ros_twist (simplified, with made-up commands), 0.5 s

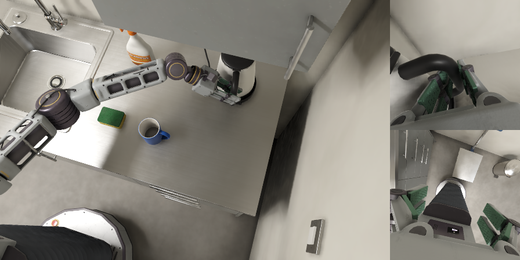R 352 23 1322, 0 0 -100, 0 -100 0, 112. L 633 843 1055, 86 2 -51, 7 -99 7, 23. Camera 689 384 2035, -14 29 -95, 95 30 -5

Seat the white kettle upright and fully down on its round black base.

right_twist: {linear: {x: 0.000, y: 0.000, z: 0.000}, angular: {x: 0.00, y: 0.00, z: 0.00}}
right_gripper: {position: 0.112}
left_twist: {linear: {x: 0.001, y: 0.002, z: -0.007}, angular: {x: 0.00, y: 0.00, z: 0.00}}
left_gripper: {position: 0.000}
